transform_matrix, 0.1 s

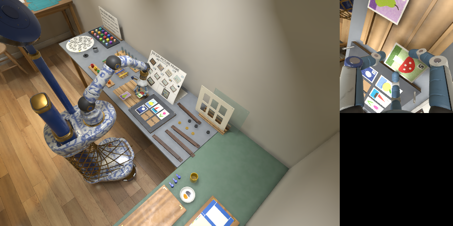R 485 82 877, -36 -4 -93, 93 10 -36, 57, tips 0 -34 146, 34 18 147, -34 17 147. Base. Camera 48 -1035 2186, 33 49 -81, 83 -56 0
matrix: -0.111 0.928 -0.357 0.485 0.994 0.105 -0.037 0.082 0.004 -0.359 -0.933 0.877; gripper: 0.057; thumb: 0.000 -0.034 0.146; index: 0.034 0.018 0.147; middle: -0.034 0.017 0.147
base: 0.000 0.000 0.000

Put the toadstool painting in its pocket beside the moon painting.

matrix: -0.111 0.923 -0.368 0.475 0.994 0.104 -0.039 0.049 0.002 -0.370 -0.929 0.893; gripper: 0.042; thumb: 0.000 -0.033 0.146; index: 0.028 0.016 0.146; middle: -0.028 0.016 0.145
